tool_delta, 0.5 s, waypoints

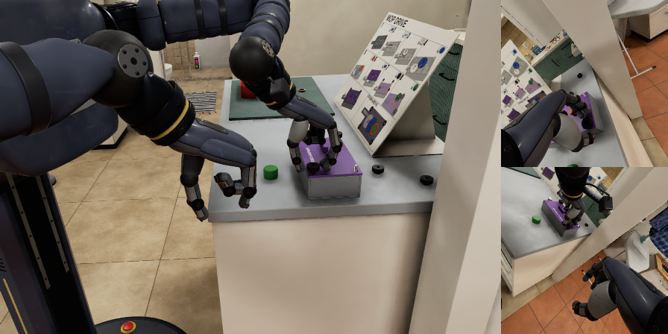R -47 280 449, 0 100 0, 90 0 43, 27, tips 15 17 124, 15 75 125, 6 43 74, -10 41 66, -21 39 59. L 101 333 665, 0 100 -1, -98 0 -21, 32, tips 15 -23 124, 24 -71 125, 6 -70 125, -10 -40 66, -21 -39 59. Base. Camera 1286, -2 45 89, 100 4 0

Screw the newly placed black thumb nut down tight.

R500500500500500500499t500500500i500500500m500500500l500499499 L500500501501498375499t500500500i500499500m500501500r500500500l500500500 B500500500
